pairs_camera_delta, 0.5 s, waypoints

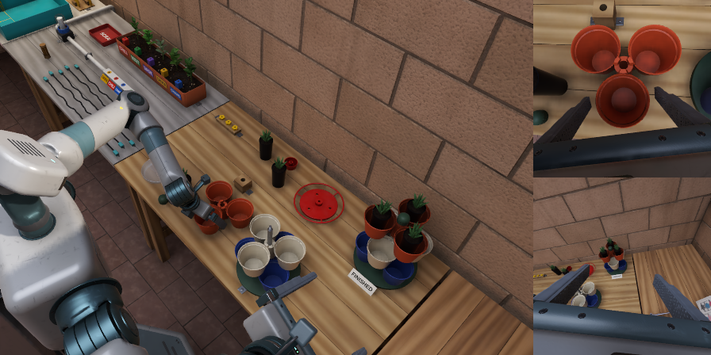R 106 225 707, 56 -8 82, 53 80 -29, 128. L -207 136 1550, 21 35 91, 81 46 -37, 128. Base. Camera 1340, 2 -65 -76

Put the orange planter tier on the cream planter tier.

R: position x=+0 y=+1 z=+0 rotation rx=+0.0 ry=+0.1 rz=+0.0 | L: position x=+5 y=+8 z=+20 rotation rx=+0.0 ry=+0.2 rz=+0.0 | base forward=+0 left=+0 turn_left=+0.0
